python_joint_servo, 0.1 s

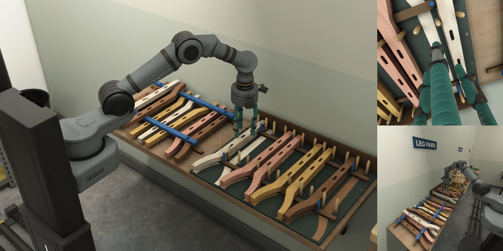R joints 3 25 55 69 -18 67 110, 627 -230 123, -1 0 -100, -40 91 1, 57. Torso joints 784. Base. Camera -539 -1075 1159, 59 57 -57, 67 -74 -5
arm.servo_j([0.060, 0.434, 0.956, 1.200, -0.319, 1.167, 1.912])
arm.gripper.move(0.057)
torso.move(0.784)
base.move(0.000, 0.000, 0.000)

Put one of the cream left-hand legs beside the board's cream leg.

arm.servo_j([-0.020, 0.420, 0.883, 1.358, -0.283, 1.075, 1.717])
